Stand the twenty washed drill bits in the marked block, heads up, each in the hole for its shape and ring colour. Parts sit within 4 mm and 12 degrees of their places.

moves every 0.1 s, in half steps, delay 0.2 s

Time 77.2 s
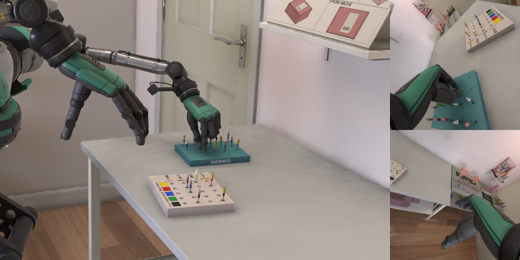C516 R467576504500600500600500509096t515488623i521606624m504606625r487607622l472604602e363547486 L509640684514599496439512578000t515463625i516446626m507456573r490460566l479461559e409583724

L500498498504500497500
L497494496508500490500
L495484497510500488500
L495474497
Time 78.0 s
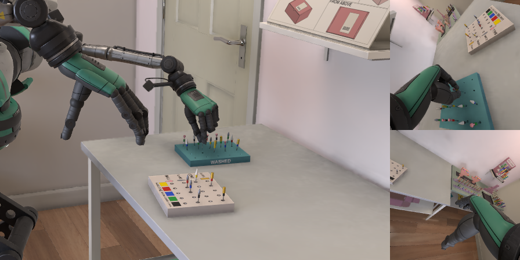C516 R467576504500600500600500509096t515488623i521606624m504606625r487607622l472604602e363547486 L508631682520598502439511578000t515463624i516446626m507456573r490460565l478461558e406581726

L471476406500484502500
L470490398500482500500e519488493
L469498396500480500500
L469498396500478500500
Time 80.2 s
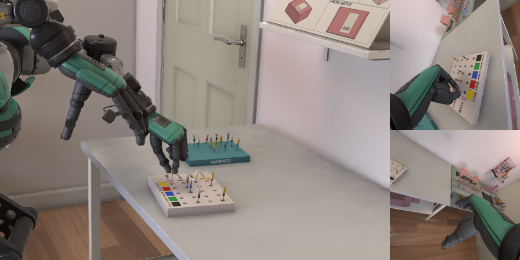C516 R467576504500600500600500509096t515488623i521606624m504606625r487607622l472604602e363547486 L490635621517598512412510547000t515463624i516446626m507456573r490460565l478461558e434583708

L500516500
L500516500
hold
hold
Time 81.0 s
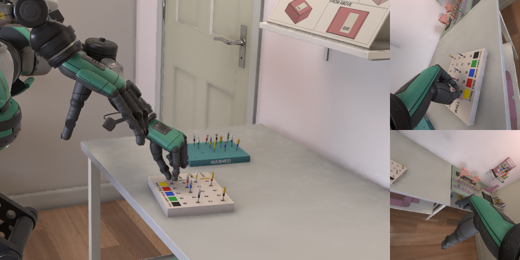C516 R467576504500600500600500509096t515488623i521606624m504606625r487607622l472604602e363547486 L490639621518598513412510547000t515463624i516446626m507456573r490460565l478461558e434585707

Lt500502500i500498500
Lt500503500i500497500
Lt500503500i499497500
Lt500503500i499495500m500500501r500500501l500500501
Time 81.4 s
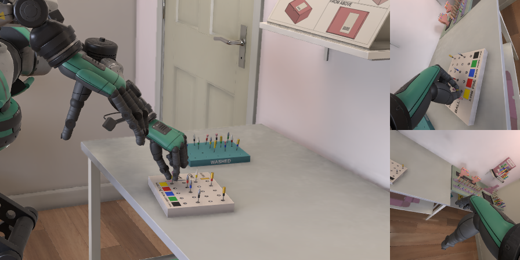C516 R467576504500600500600500509096t515488623i521606624m504606625r487607622l472604602e363547486 L491639621518598513412510547000t515464625i516444626m507456573r490460565l478461558e434584707

hold
hold
hold
hold
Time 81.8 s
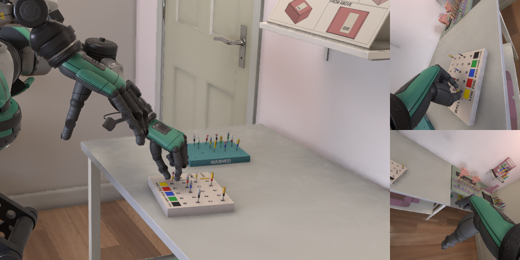C516 R467576504500600500600500509096t515488623i521606624m504606625r487607622l472604602e363547486 L491639621518598513412510547004t515467625i515440626m507456574r490460565l478461559e434584707

hold
L500492500
L498476500
L504458510
L511444527e485468517
L521450551502502502500
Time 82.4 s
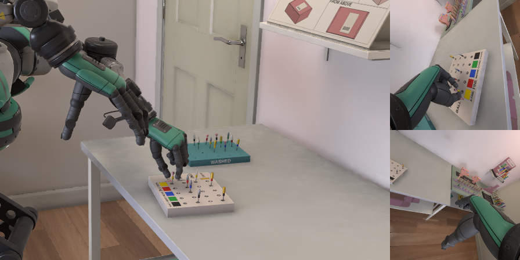C516 R467576504500600500600500509096t515488623i521606624m504606625r487607622l472604602e363547486 L490635621518598513412510547005t515468625i515439626m507456574r490460566l478461559e434583708

L532470578503504504500
L539490595501506504500
L544496600501506504500
L542498600503506504500
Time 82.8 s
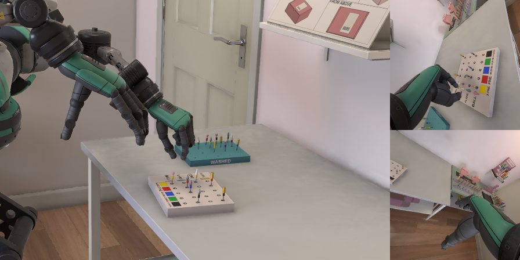C516 R467576504500600500600500509096t515488623i521606624m504606625r487607622l472604602e363547486 L496627633516598514413508548005t515468625i515439626m507456574r490460566l478461559e425578716

L542498598503506504500e462492525
L542500598503506504500e467492520
L544500598503506504500e474496515
L542498598500506502500e483498509
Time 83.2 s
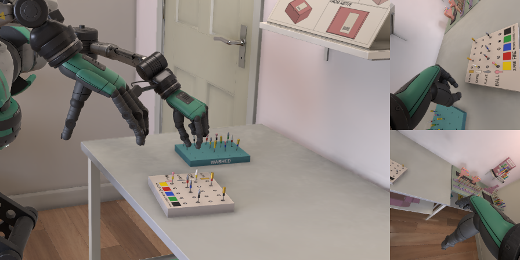C516 R467576504500600500600500509096t515488623i521606624m504606625r487607622l472604602e363547486 L504627654514598514415505552005t515468625i515439626m507456574r490460566l478461559e417577721

L542500598500504502500
L539504593502504502500
L537510581502504502500
L525518561502504502500
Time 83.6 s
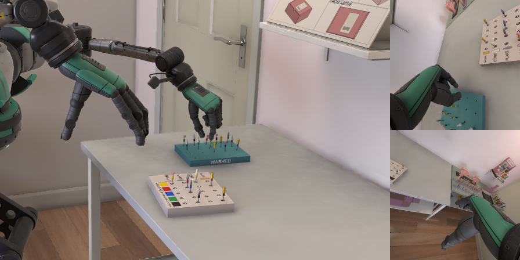C516 R467576504500600500600500509096t515488623i521606624m504606625r487607622l472604602e363547486 L513627675513598514417503555005t515468625i515439626m507456574r490460566l478461559e414578723

L514522534
L507520515
hold
hold
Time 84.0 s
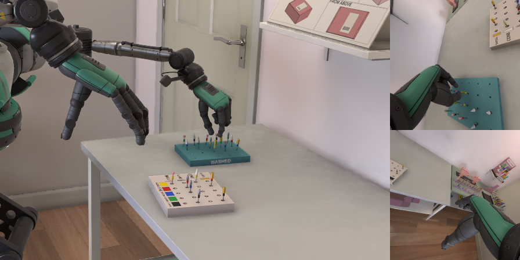C516 R467576504500600500600500509096t515488623i521606624m504606625r487607622l472604602e363547486 L518631685512598515418501557005t515468625i515439626m507456574r490460566l478461559e415579722

hold
hold
hold
L498522500500500502500
L498542498
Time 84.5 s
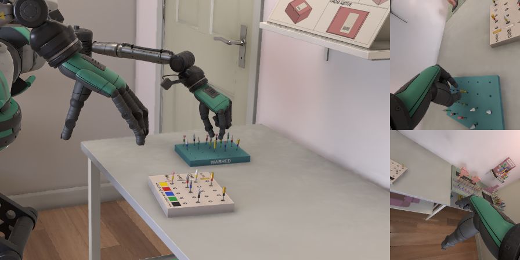C516 R467576504500600500600500509096t515488623i521606624m504606625r487607622l472604602e363547486 L518632686512598515418501557005t515468625i515439626m507456574r490460566l478461559e415579722

L498542498502500502500
L498526500
L498512500
hold
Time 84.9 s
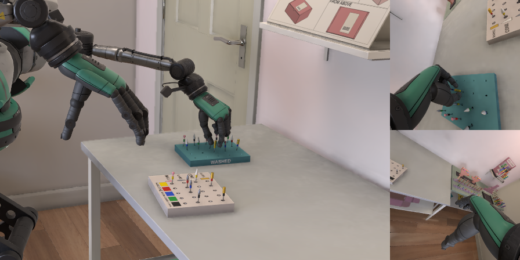C516 R467576504500600500600500509096t515488623i521606624m504606625r487607622l472604602e363547486 L517639686511598516418500557005t515468625i515439626m507456574r490460566l478461559e416581722

hold
hold
Lt500494500i501507500
hold
Lt500494500i501508499
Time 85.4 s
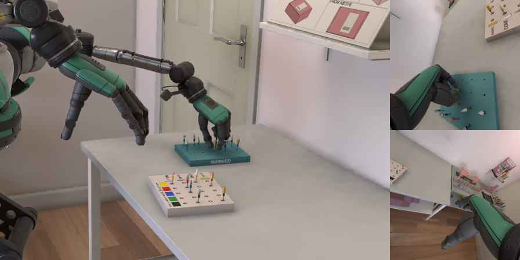C516 R467576504500600500600500509096t515488623i521606624m504606625r487607622l472604602e363547486 L517640686511598516418500557004t515467625i515440626m507456574r490460566l478461559e415582722

Lt500494500i501506499
Lt500498499
Lm500500499
Lr500500499l501500499
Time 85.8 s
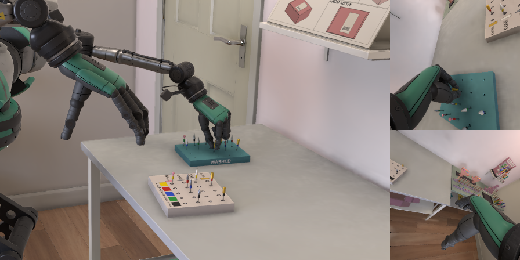C516 R467576504500600500600500509096t515488623i521606624m504606625r487607622l472604602e363547486 L517640686511598516418500557000t515462625i516446626m507456574r490460566l478461559e415582722

Lt501498499i500502499
hold
L498498500497500496500
L496494501496500490500
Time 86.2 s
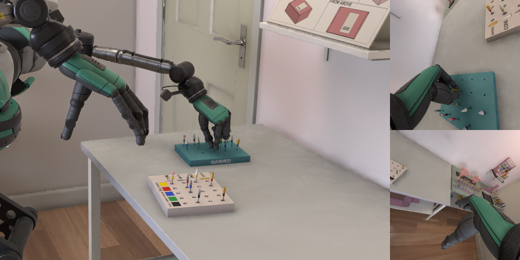C516 R467576504500600500600500509096t515488623i521606624m504606625r487607622l472604602e363547486 L517640686511598516418500557000t515464625i517448626m507456573r490460565l479461558e415582722

L494484503496500489500
L496470503497500492500
L497454492e494482503
L498434476500498500500
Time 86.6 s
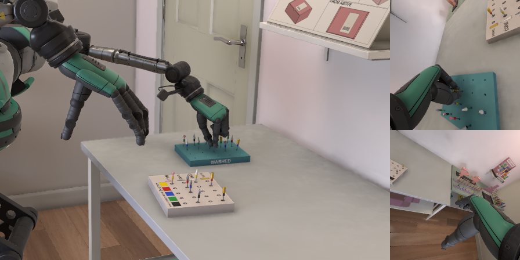C516 R467576504500600500600500509096t515488623i521606624m504606625r487607622l472604602e363547486 L517637686517598513418506557000t515465625i517449625m507456573r490460565l479461558e412581723

L495434448500496500500
L491456416500496500500
L492478396500494500500
R500500500 L490492388500494500500
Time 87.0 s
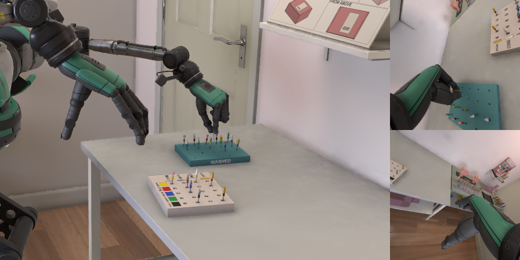C516 R467576504500600500600500509096t515488623i521606624m504606625r487607622l472604602e363547486 L516625676517598513417507555000t515465625i517449625m507456573r490460565l479461558e414578723

L490498386498494498500e548492471
L490500386498494498500
L490500386500492500500
L488502386500492500500
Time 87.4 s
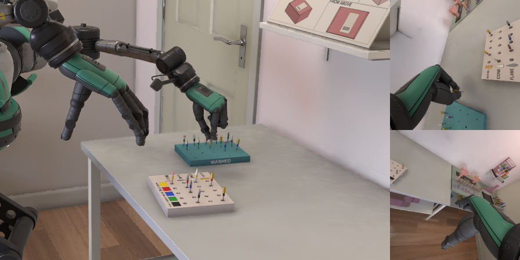C516 R467576504500600500600500509096t515488623i521606624m504606625r487607622l472604602e363547486 L514624653517598514415508551000t515465625i517449625m507456573r490460565l479461558e424577717

L490516396500494498500
L491536414498496498500e545512454
L494546442
L497540472500498500500
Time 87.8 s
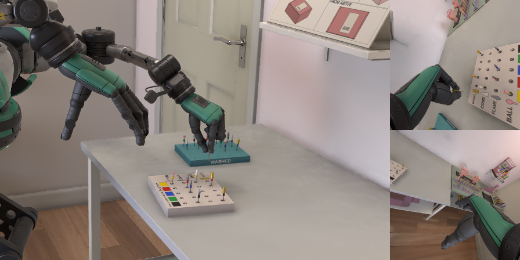C516 R467576504500600500600500509096t515488623i521606624m504606625r487607622l472604602e362547486 L512628631517597515412508547000t515465625i517449625m507456573r490460565l479461558e435578707

L499528492
L500512500
hold
hold
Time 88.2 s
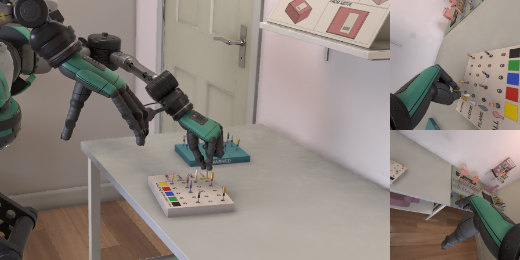C516 R467576504500600500600500509096t515488623i521606624m504606625r487607622l472604602e362547486 L512634628517598515412508547000t515465625i517449625m507456573r490460565l479461558e438581704

hold
hold
L504506499501500508500
L506512497502500514500
L506514497502500512500
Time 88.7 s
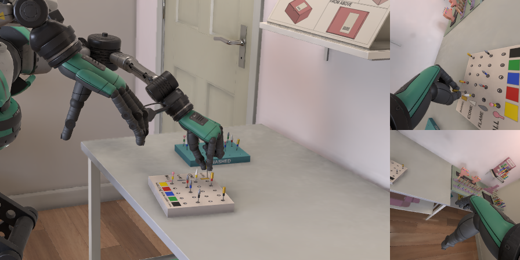C516 R467576504500600500600500509096t515488623i521606624m504606625r487607622l472604602e362547486 L512634628515598515412506547000t515465625i517449625m507456573r490460565l479461558e438581703

L502512498
L500514500
L498514500
L498510500
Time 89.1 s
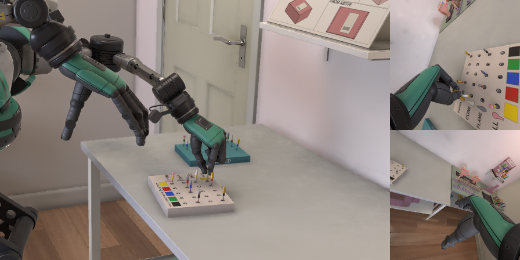C516 R467576504500600500600500509096t515488623i521606624m504606625r487607622l472604602e362547486 L513637627510598516412501547000t515465625i517449625m507456573r490460565l479461558e439581702

L500504500
hold
hold
Lt500497499m500500499
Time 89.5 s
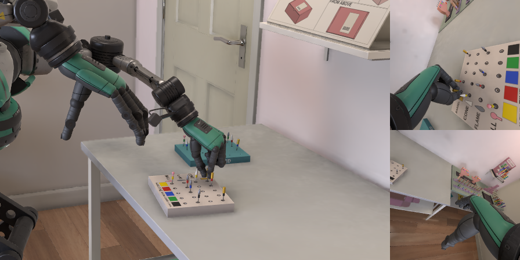C516 R467576504500600500600500509096t515488623i521606624m504606625r487607622l472604602e362547486 L513639627510598516412501547000t515465625i517449625m507456573r490460565l479461558e439582701

Lt500499500m500500499
Lt500501500m500500501
Lt500501500i500498501m500500501
Lt500501500i499496501
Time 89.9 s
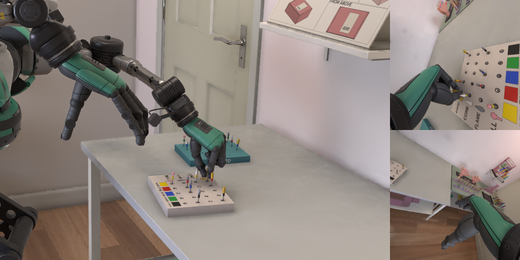C516 R467576504500600500600500509096t515488623i521606624m504606625r487607622l472604602e362547486 L513639627510598516412501547000t515466625i517450625m507456572r490460565l479461558e439582701

Lt500501499i499495501
Lt501505499i499491501
Li499489500r500500501l500500501
Lm500500501
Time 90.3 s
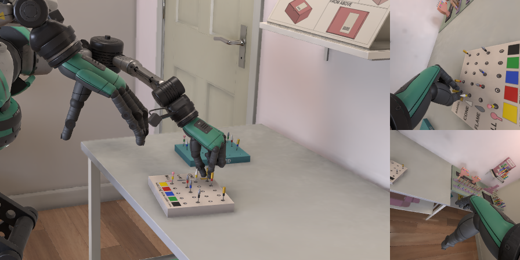C516 R467576504500600500600500509096t515488623i521606624m504606625r487607622l472604602e362547486 L513639627510598516412501547000t515468625i517449625m507456573r490460565l479461558e439582701

Lt500499500i499494499
Lt500497500
Lt500496500
L500496500
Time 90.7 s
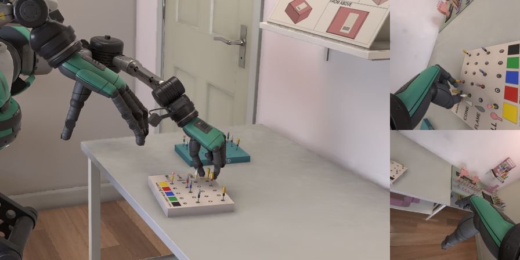C516 R467576504500600500600500509096t515488623i521606624m504606625r487607622l472604602e362547486 L513639627510598516412501547008t515470624i515439626m507456574r490460566l479461559e439582701

L500482500
L499466504
L502450522502504498500
L508444545502506498500e479470528
L513458575502510498500
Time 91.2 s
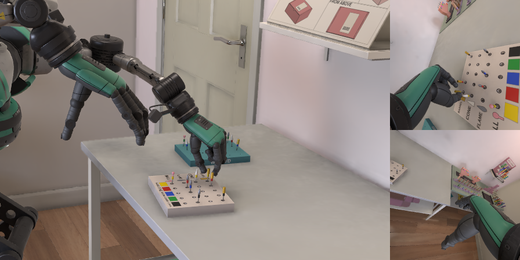C516 R467576504500600500600500509096t515488623i521606624m504606625r487607622l472604602e362547486 L513634628510598516412501547006t515468624i515439626m507456574r490460566l479461559e438580703

L519480596502514498500
L521496608504518497500
L521500610504518497500
L519500608503518495500
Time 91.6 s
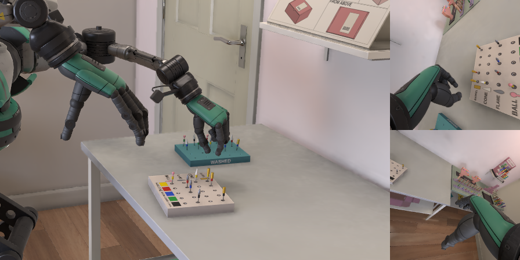C516 R467576504500600500600500509096t515488623i521606624m504606625r487607622l472604602e363547486 L516627644514598517416502554006t515468624i515439626m507456574r490460566l479461559e430577712

L519500608503520495500e460500529
L521500608503520495500e464498525
L521500608504518497500
L517508598502514498500
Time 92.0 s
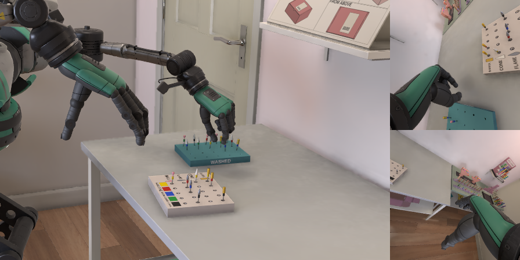C516 R467576504500600500600500509096t515488623i521606624m504606625r487607622l472604602e362547486 L520627667518597516425503565006t515468624i515439626m507456574r490460566l479461559e421578719

L515514583502512498500
L509522553
L505522528502504498500
L502516510
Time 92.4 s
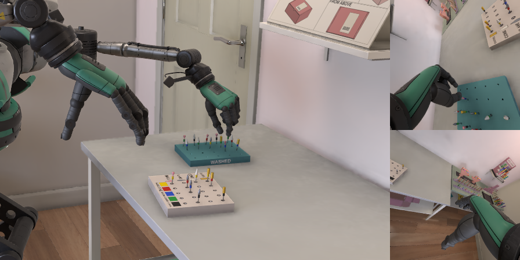C516 R467576504500600500600500509096t515488623i521606624m504606625r487607622l472604602e363547486 L524629686522596515431504573006t515468624i515439626m507456574r490460566l479461559e419580720

hold
L500500498
hold
hold
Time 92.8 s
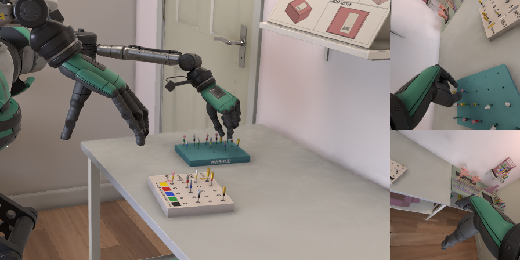C516 R467576504500600500600500509096t515488623i521606624m504606625r487607622l472604602e363547486 L524632688523596515432504573006t515468624i515439626m507456574r490460566l479461559e418581720

hold
L500506498504500499500
L499514496508500499500
L500526498508500499500
